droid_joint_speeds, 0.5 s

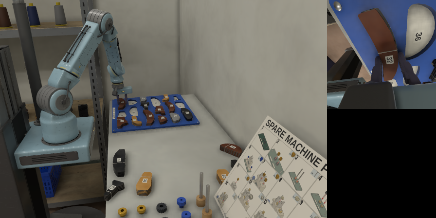R joints -42 40 19 115 -35 33 -19, 316 381 809, 1 0 -100, 100 1 1, 32. Torso joints 469. Base. Camera 350 -1164 1367, 13 92 -37, 99 -15 -3

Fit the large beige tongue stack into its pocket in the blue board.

[0.00, -0.02, 0.00, 0.01, 0.01, 0.01, 0.00, 0.34, 0.000, 0.000, 0.000, 0.000]
